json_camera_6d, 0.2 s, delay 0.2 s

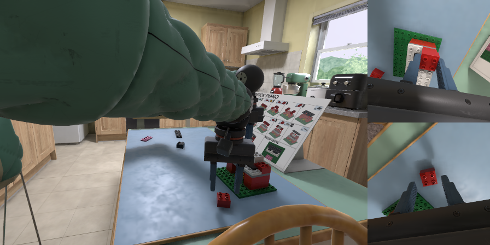R 102 159 444, -3 97 22, -99 -6 11, 48. L 199 67 606, -2 97 22, 95 -5 31, 31. Camera 309, 3 -97 -22
{"right": {"position": [0.102, 0.159, 0.444], "rotation": [-0.121, 0.220, -0.968, -0.992, -0.058, 0.111], "gripper": 0.048}, "left": {"position": [0.199, 0.067, 0.606], "rotation": [-0.313, -0.221, 0.924, 0.949, -0.048, 0.311], "gripper": 0.031}}

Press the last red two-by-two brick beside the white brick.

{"right": {"position": [0.102, 0.158, 0.445], "rotation": [-0.120, 0.219, -0.968, -0.992, -0.058, 0.110], "gripper": 0.048}, "left": {"position": [0.199, 0.068, 0.607], "rotation": [-0.314, -0.221, 0.923, 0.949, -0.048, 0.311], "gripper": 0.021}}
